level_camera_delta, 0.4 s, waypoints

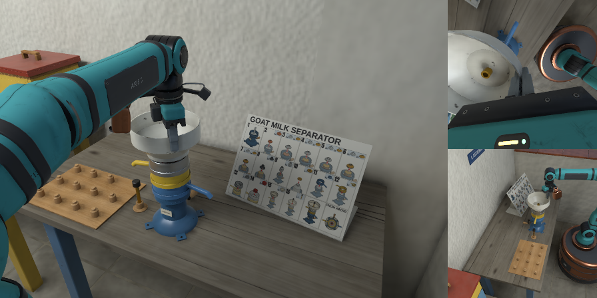R -128 399 710, 0 100 -1, 34 -1 -94, 3. Camera 724, 0 50 87, 100 0 0

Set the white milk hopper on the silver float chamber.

R500514501501500500497
